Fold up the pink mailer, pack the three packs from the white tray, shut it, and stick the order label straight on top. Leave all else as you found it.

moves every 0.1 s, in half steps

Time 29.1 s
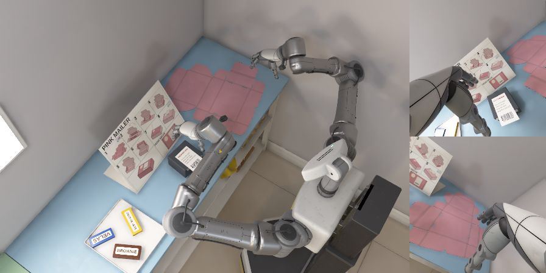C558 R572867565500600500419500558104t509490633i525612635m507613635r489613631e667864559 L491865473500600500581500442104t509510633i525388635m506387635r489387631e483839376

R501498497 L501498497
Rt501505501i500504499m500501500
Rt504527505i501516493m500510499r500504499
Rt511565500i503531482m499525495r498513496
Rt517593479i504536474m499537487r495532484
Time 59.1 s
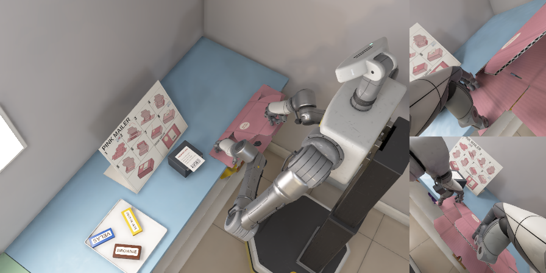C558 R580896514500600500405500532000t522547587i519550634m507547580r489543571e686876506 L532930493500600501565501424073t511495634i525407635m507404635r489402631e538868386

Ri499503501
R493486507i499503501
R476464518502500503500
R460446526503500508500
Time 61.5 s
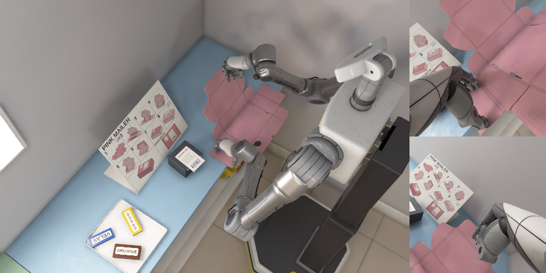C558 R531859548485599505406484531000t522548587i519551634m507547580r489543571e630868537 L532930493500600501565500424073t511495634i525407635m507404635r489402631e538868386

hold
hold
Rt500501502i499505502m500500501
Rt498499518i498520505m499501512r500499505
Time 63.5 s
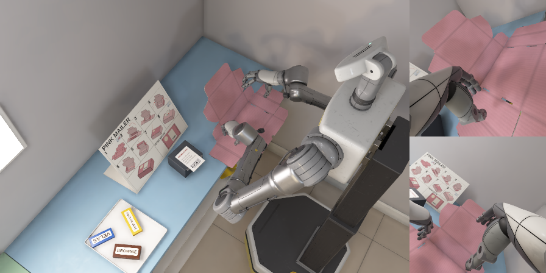C558 R562876545469595511414467540092t510497634i524605637m507607636r488607631e673877517 L539920511500600500541500409047t514480634i525417635m507416636r489415631e529863401

Rt500499499i500505498m500500499 L506496513502506499500
R501500497t499496499i501501498
Rt499494499i500500499
hold
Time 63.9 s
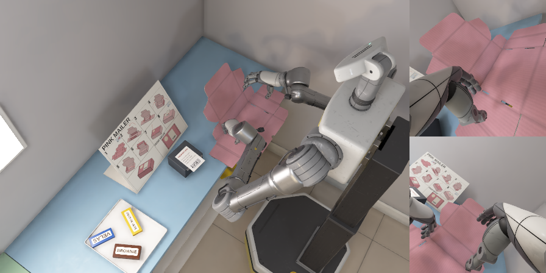C558 R562876544469594511414467540095t510496634i525607635m507607635r488607631e676877515 L539920512500600500540500409049t513482634i525417635m507416636r489415631e528863402

hold
R537516495502504506500 L515498526500512500500
R572536489503508512500 L525500553500526500500
R592556483505508516500 L532502560500534500500
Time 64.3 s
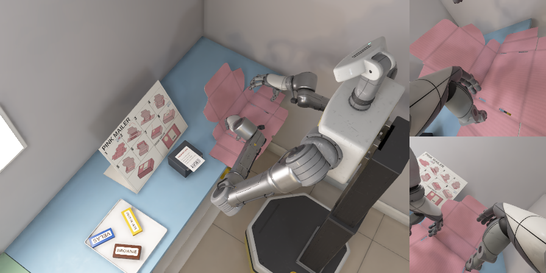C558 R571881543465593514417462542095t510496634i524606635m507607635r488607631e686875508 L542920519500600500529500404049t513482634i525417635m507416636r489416631e527862408

R591568482508508519500 L534508552500536500500
R581580478511510524500 L533512547500536500500
R569588474513510527500 L529516545502534499500e482474557
R558598472516508528500 L525520539502530499500
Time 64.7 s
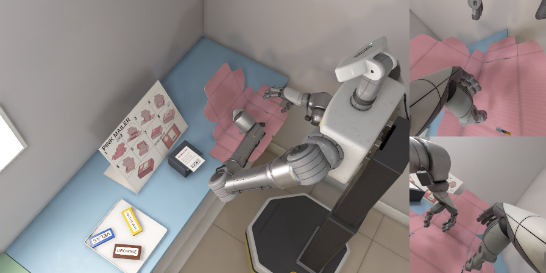C558 R586897540451584523428446543095t510496634i524606635m507607635r488607631e705867480 L548923529500600500505500400049t513482634i525417635m507416636r489416631e524857420

R550604470517508530500 L520526530502524499500
R544606472516506528500 L514528517502514499500
R536602474514506525500 L505528504
R523594485508504516500 L502528499
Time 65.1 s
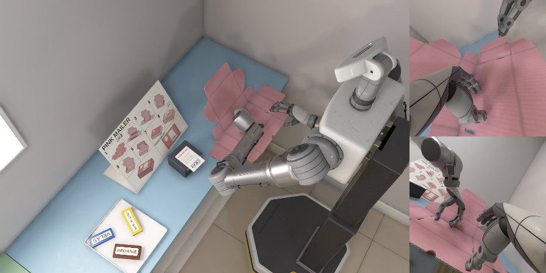C558 R594918535437570534442429539095t510496634i524606635m507607635r488607631e697863457 L550929532500600500496500400049t513482634i525417635m507416636r489416631e524856425

R508582495e470518510 L502526499
R500552500500502500500e489514519 L502518499
Re497506509 Li500498500
R500502500 Lt500499501
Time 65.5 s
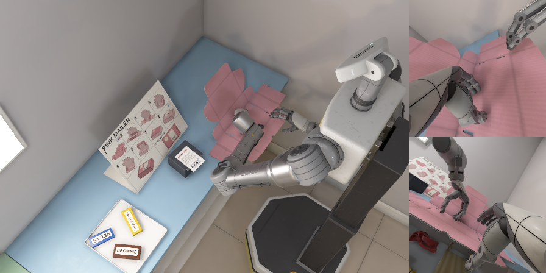C558 R594927535436569535443428539095t510496634i524606635m507607635r488607631e693866459 L550930532500600501496501400049t513483633i525418635m506418635r489416631e525857426

Li500497501
R498498501 Lm500498501
R490498507 Li500497501m500497501
R480500513 Lt500498500i500496500
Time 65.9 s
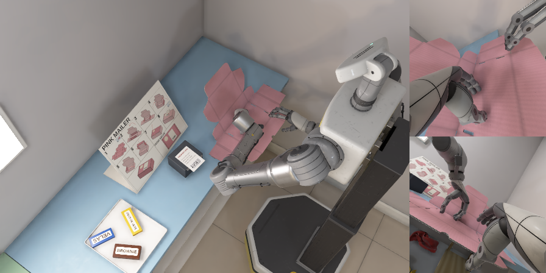C558 R593927536437569535443428539095t510496634i524606635m507607635r488607631e693866459 L551930532500600500496500400049t513483634i525418635m506417635r489416631e525857426

R475500516500498500500
R475496516 Li500496500
R486488512 Li500496501
R496480505497500499500
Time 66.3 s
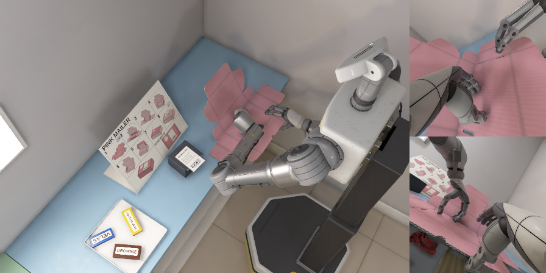C558 R589925538437569534442428539097t509493633i524606635m507607635r488607631e690868462 L551930532500600500496500400049t513483634i524417635m506417635r489416631e525857426

R498470501497498499500 Lm500497501
R495466503496498498500
R489466509493498493500t501504501 Li501496500
R483466514490498488500t501506501
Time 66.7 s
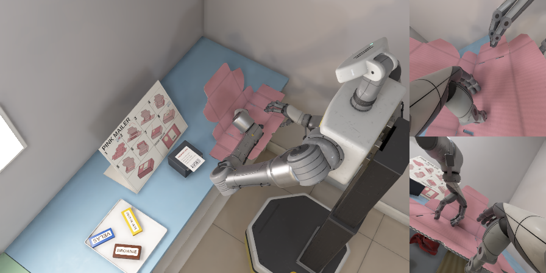C558 R587920539439573530439432541100t509490633i524606635m507607635r488607631e694868463 L550930532500600501496501400050t513482634i524416635m506416635r489416631e525857426

R478468517487496484500t501508501
R474472519485498484500t501509502
R470478520481498479500t501510502 Lt500498501
R468484521479498475500
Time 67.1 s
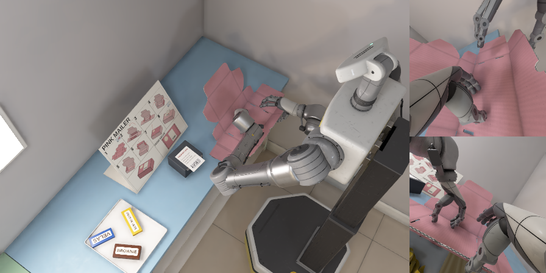C558 R582915543449584520430447547098t509492633i524606635m507607635r488607631e696870472 L550930532500600500496500400050t513482634i525414635m506416635r489416631e525857426

R466490522481498474500t501510502 Li500499501m501498501
R466494522481500474500t501510502 Lm501498500
R466498522480500473500t501510502 Lt500499500i500501500
R468506521477498472500t501510502
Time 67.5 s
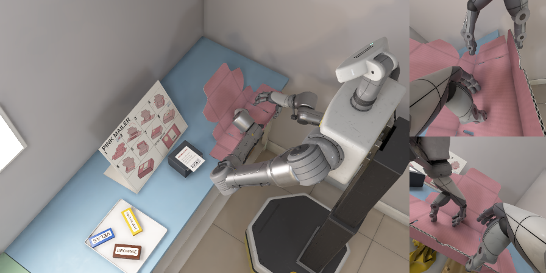C558 R577915547466594507421468553095t510495634i524606635m507607635r488607631e692874489 L551930533500600500496500400051t513482635i525414636m507414635r489416631e525857426

R475518516476498470500 Lm500501500
R486532512475500469500 Li500501500m500502500
R491540508476500470500e460508571 Li500501500
R494540506476500470500t501506501 L500518493t500498500i500501500
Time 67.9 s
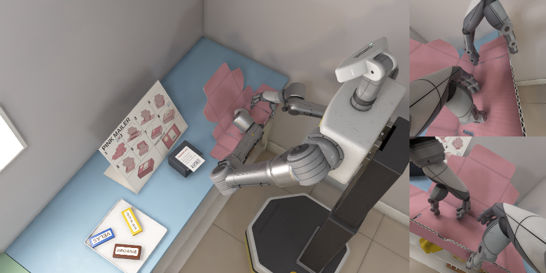C558 R575922548487599489417495556091t510499634i524606635m507607635r488607631e684876505 L551930533500600500496500400051t513482634i525415635m507415635r489416631e525857426

R495540503479500471500 Li500502500m500502500
R497538502480498473500t500503500
R498532501486498483500t500502500 Lm499502500
R500524500t500501500 Li500503500
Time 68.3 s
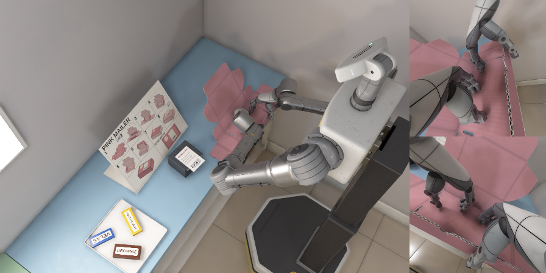C558 R574927548501598479418513555090t510500634i524606635m507606634r488607631e677877515 L551930533500600500496500400051t513483634i525415635m506416635r489416631e525857426

R502522499t500499500
R503526498m499501501 Lt500498499
Rt500499500m499502502 Li500504500
Lm501499500
